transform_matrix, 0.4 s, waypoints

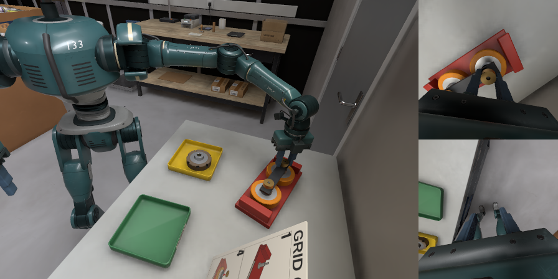R 453 -88 207, 0 -1 -100, 0 -100 1, 51. L 404 659 93, 0 0 -100, 12 99 0, 30. Base. Camera 837 263 583, -76 22 -61, 25 97 4
right matrix: 1.000 0.000 0.004 0.453 0.000 -1.000 -0.006 -0.088 0.004 0.006 -1.000 0.207; gripper: 0.051
left matrix: -0.992 0.124 -0.004 0.404 0.124 0.992 0.005 0.659 0.005 0.004 -1.000 0.093; gripper: 0.030
base: 0.000 0.000 0.000

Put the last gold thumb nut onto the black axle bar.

right matrix: 1.000 0.000 0.003 0.453 0.000 -1.000 -0.006 -0.088 0.003 0.006 -1.000 0.207
left matrix: -0.757 0.653 -0.011 0.403 0.653 0.757 0.001 0.658 0.009 -0.006 -1.000 0.091; gripper: 0.000
